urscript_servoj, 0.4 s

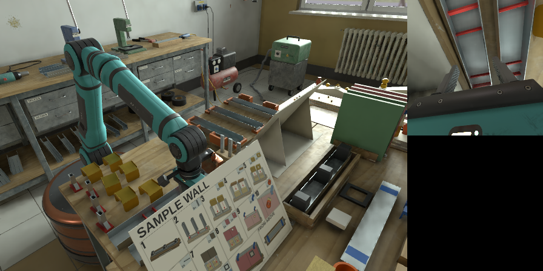R joints 20 18 93 0 70 -88, 773 -254 59, 0 0 -100, -93 37 0, 71. Base. Camera 1058 -745 664, -36 76 -53, 91 41 -4
servoj([0.3422, 0.3073, 1.6157, 0.0000, 1.2160, -1.5383])
rq_move(90)
set_base([0.000, 0.000, 0.0000])

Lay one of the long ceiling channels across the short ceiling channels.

servoj([0.3444, 0.3250, 1.6688, 0.0056, 1.1403, -1.5427])
